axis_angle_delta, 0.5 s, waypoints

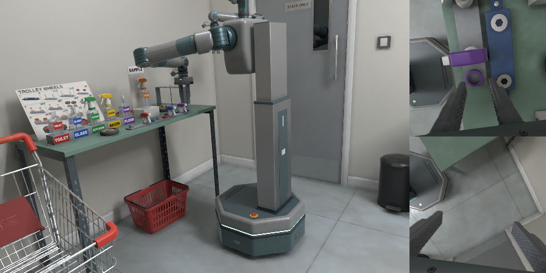R 512 -329 1217, 0 0 -100, 79 -61 0, 125. L 462 117 910, 0 1 -100, 100 4 0, 41. Base. Camera -933 1627 1222, 62 -74 -26, -78 -62 -8

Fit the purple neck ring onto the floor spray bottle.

right position: 0.0 0.1 0.0; rotation: 0.37 -0.93 -0.03 0.3
left position: -0.1 0.1 -0.6; rotation: -0.88 -0.40 -0.26 0.2
base: 0.0 0.0 0.0
